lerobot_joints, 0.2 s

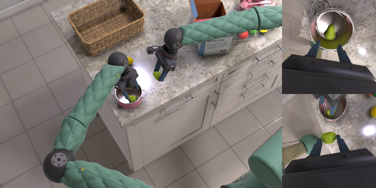R joints 106 33 -98 106 110 -66 -9, 727 38 168, -1 37 -93, 98 -17 -8, 48. L joints 101 43 -101 101 -69 86 -107, 758 168 85, -22 -12 -97, 31 -95 5, 56. Torso joints 620. Camera -45 522 1500, 47 -23 -85, -51 -86 -5
{"right_j1.pos": 106.3, "right_j2.pos": 32.6, "right_j3.pos": -98.3, "right_j4.pos": 106.1, "right_j5.pos": 110.4, "right_j6.pos": -66.4, "right_j7.pos": -8.9, "right_grip.pos": 43, "left_j1.pos": 101.1, "left_j2.pos": 43.2, "left_j3.pos": -101.1, "left_j4.pos": 100.5, "left_j5.pos": -68.8, "left_j6.pos": 86.2, "left_j7.pos": -106.9, "left_grip.pos": 51, "t1.pos": 620.0}

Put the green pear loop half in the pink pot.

{"right_j1.pos": 105.6, "right_j2.pos": 29.6, "right_j3.pos": -98.2, "right_j4.pos": 103.6, "right_j5.pos": 109.9, "right_j6.pos": -65.9, "right_j7.pos": -8.3, "right_grip.pos": 39, "left_j1.pos": 103.6, "left_j2.pos": 46.0, "left_j3.pos": -100.1, "left_j4.pos": 102.4, "left_j5.pos": -67.0, "left_j6.pos": 89.0, "left_j7.pos": -107.1, "left_grip.pos": 82, "t1.pos": 620.3}
